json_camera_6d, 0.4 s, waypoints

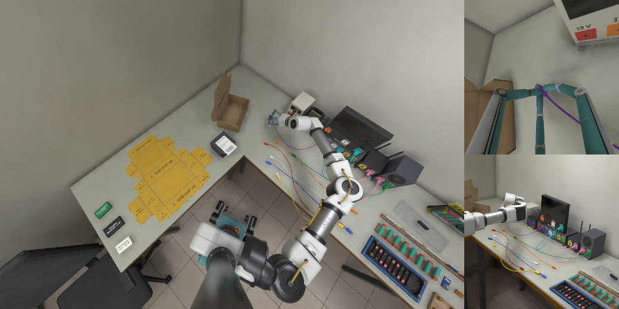R 263 -247 1042, -26 -32 91, 26 89 38, 7, tips 0 -5 196, 12 3 198, -11 2 198. Base. Camera 929, -1 -37 -93
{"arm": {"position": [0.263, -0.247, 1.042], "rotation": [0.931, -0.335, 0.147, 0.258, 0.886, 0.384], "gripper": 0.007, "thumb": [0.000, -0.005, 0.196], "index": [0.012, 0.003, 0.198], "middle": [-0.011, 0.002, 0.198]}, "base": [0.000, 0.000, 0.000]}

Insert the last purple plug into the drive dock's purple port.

{"arm": {"position": [0.325, -0.199, 1.004], "rotation": [0.996, 0.089, -0.028, -0.078, 0.962, 0.262], "gripper": 0.000, "thumb": [0.000, -0.004, 0.195], "index": [-0.001, -0.001, 0.193], "middle": [0.002, -0.002, 0.194]}, "base": [0.000, 0.000, 0.000]}
